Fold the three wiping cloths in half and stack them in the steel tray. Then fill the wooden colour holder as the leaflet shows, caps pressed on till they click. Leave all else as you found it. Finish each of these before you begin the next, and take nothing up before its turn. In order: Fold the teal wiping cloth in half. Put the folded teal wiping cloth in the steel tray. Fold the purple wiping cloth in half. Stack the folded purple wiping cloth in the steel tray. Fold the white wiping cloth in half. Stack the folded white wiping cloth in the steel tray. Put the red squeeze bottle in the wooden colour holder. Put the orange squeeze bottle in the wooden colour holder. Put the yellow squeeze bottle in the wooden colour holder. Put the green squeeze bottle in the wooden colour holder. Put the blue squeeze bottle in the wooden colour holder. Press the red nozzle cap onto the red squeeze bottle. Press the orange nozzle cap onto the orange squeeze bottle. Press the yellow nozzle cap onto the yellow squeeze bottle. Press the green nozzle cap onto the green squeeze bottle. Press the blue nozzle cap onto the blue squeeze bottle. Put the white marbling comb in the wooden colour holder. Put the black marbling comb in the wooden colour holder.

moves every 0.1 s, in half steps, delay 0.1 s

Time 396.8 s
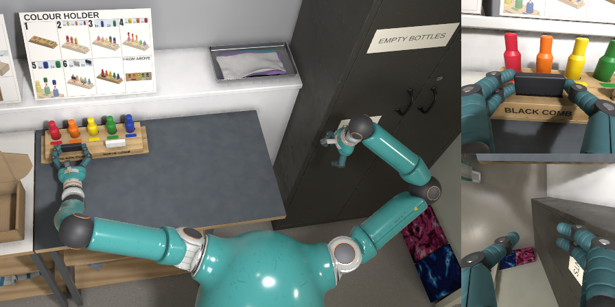C556 R626825473495597525482474595053t500464645i512534647m488534647e687805430 L403864488479506598598501521065t500543645i512461646m488461646e435806384

L501500497
L501502496e499504492
L501502496
L501500496
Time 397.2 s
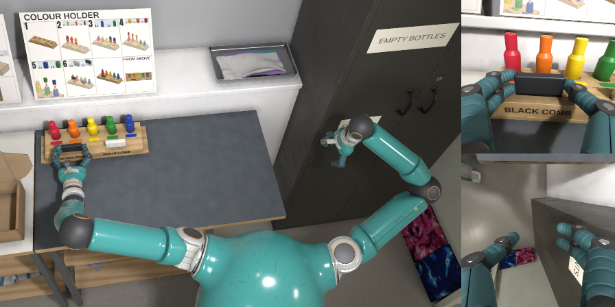C556 R626825473495597525482474595053t500464645i512534647m488534647e687805430 L403864488479506598598501521065t500543645i512461646m488461646e435806384

L499500496500500500500
hold
hold
Lt500493500i500506500m500506500
Lt500499500i500500501m500499500
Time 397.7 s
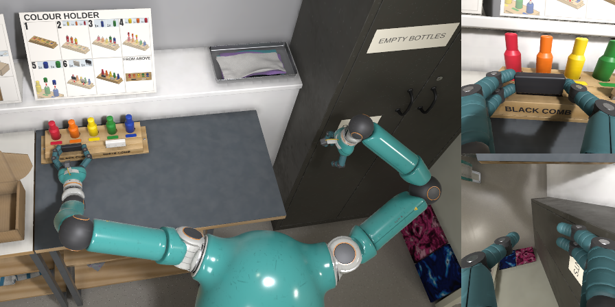C556 R626825473495597525482474595053t500464645i512534647m488534647e687805430 L403864487479506598598501521065t500543645i512461646m488462646e435807383

Lt500501500i500498500m500498500
Lt500502500i500497500m500497500
Lt500504500i500496500m500497500
Lt500508500i500491500m500491500
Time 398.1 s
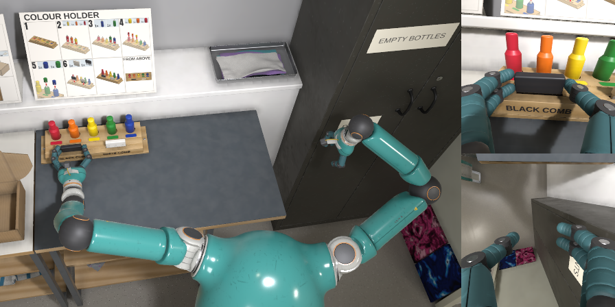C556 R626825473495597525482474595053t500464645i512534647m488534647e687805430 L403864487479506598598501521070t500546645i512459647m488459647e435807383

Li500491500m500491500
Lt500504500
hold
Lm500498500
